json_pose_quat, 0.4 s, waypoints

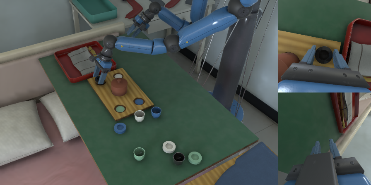R 502 -235 87, 67 0 -75, 75 0 67, 33. L 764 101 47, 36 10 -93, 28 -96 0, 57. Base. Camera 884 1376 1097, -20 -71 -67, -97 25 2
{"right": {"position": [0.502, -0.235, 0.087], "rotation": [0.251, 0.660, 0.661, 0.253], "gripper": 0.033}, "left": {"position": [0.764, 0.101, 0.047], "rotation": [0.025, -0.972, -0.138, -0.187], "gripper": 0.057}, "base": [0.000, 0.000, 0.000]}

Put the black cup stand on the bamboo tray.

{"left": {"position": [0.763, 0.101, 0.043], "gripper": 0.051}}
